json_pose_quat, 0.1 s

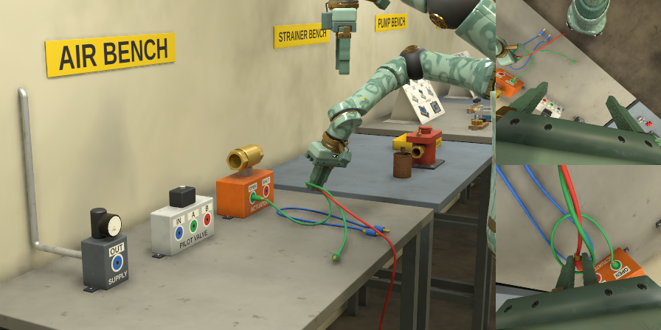R 526 -354 956, 35 -18 -92, 79 58 19, 14. L 482 -4 1304, 0 0 -100, 0 100 0, 110. Base. Camera 584 1553 1434, 6 -97 -22, -100 -6 -1
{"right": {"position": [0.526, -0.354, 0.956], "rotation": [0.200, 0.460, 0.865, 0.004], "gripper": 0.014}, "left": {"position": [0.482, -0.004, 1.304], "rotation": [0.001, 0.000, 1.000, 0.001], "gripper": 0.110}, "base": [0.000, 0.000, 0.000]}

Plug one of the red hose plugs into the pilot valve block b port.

{"right": {"position": [0.546, -0.387, 0.947], "rotation": [0.187, 0.386, 0.903, -0.013], "gripper": 0.000}, "left": {"position": [0.482, -0.003, 1.304]}}
